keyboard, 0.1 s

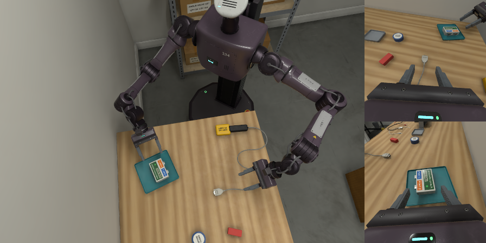R -232 1150 336, 30 61 -73, -92 0 -39, 82. L 183 1101 194, -76 62 -19, -24 0 97, 54. Camera 2046, -7 91 40, 100 7 0

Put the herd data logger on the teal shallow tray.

R> a3 r14 w7
